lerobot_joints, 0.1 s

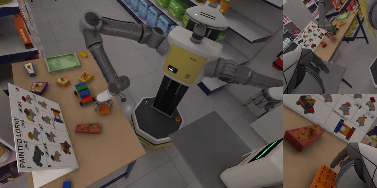R joints 95 65 -113 121 -126 76 -51, 522 -295 34, 0 0 -100, 73 -68 0, 51, tips 11 5 134, 16 98 136, 7 47 80, -11 44 71. L joints -35 86 89 131 145 -94 -16, 271 398 378, 0 1 -100, -42 91 1, 55, tips 11 -2 134, 16 -100 136, 7 -47 80, -11 -44 71. Torso joints 616. Base. Camera 923 55 867, -60 -20 -77, -49 86 16
{"right_j1.pos": 95.3, "right_j2.pos": 64.5, "right_j3.pos": -112.9, "right_j4.pos": 121.1, "right_j5.pos": -125.5, "right_j6.pos": 75.9, "right_j7.pos": -50.6, "right_grip.pos": 50, "right_thumb_x.pos": 11.0, "right_thumb_y.pos": 4.5, "right_thumb_z.pos": 133.9, "right_index_x.pos": 16.1, "right_index_y.pos": 97.5, "right_index_z.pos": 135.6, "right_middle_x.pos": 6.8, "right_middle_y.pos": 46.7, "right_middle_z.pos": 80.3, "right_ring_x.pos": -10.7, "right_ring_y.pos": 43.5, "right_ring_z.pos": 71.3, "left_j1.pos": -34.9, "left_j2.pos": 86.1, "left_j3.pos": 88.5, "left_j4.pos": 130.9, "left_j5.pos": 145.1, "left_j6.pos": -93.7, "left_j7.pos": -15.9, "left_grip.pos": 53, "left_thumb_x.pos": 10.6, "left_thumb_y.pos": -2.0, "left_thumb_z.pos": 133.8, "left_index_x.pos": 16.2, "left_index_y.pos": -99.7, "left_index_z.pos": 135.5, "left_middle_x.pos": 6.6, "left_middle_y.pos": -46.7, "left_middle_z.pos": 80.2, "left_ring_x.pos": -11.1, "left_ring_y.pos": -43.8, "left_ring_z.pos": 71.3, "t1.pos": 615.6, "forward.pos": 0.0, "left.pos": 0.0, "turn_left.pos": 0.0}

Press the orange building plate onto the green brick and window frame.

{"right_j1.pos": 95.1, "right_j2.pos": 64.4, "right_j3.pos": -112.9, "right_j4.pos": 121.0, "right_j5.pos": -125.8, "right_j6.pos": 75.8, "right_j7.pos": -50.4, "right_grip.pos": 47, "right_thumb_x.pos": 11.0, "right_thumb_y.pos": 7.5, "right_thumb_z.pos": 133.9, "right_index_x.pos": 16.1, "right_index_y.pos": 94.5, "right_index_z.pos": 135.6, "right_middle_x.pos": 6.8, "right_middle_y.pos": 46.7, "right_middle_z.pos": 80.8, "right_ring_x.pos": -10.6, "right_ring_y.pos": 43.6, "right_ring_z.pos": 72.1, "left_j1.pos": -34.9, "left_j2.pos": 86.1, "left_j3.pos": 88.5, "left_j4.pos": 130.9, "left_j5.pos": 145.1, "left_j6.pos": -93.7, "left_j7.pos": -15.9, "left_grip.pos": 53, "left_thumb_x.pos": 10.2, "left_thumb_y.pos": -2.7, "left_thumb_z.pos": 133.8, "left_index_x.pos": 16.2, "left_index_y.pos": -99.7, "left_index_z.pos": 135.6, "left_middle_x.pos": 6.6, "left_middle_y.pos": -46.7, "left_middle_z.pos": 80.3, "left_ring_x.pos": -11.1, "left_ring_y.pos": -44.1, "left_ring_z.pos": 70.5, "t1.pos": 615.6, "forward.pos": -0.1, "left.pos": 0.1, "turn_left.pos": 0.0}
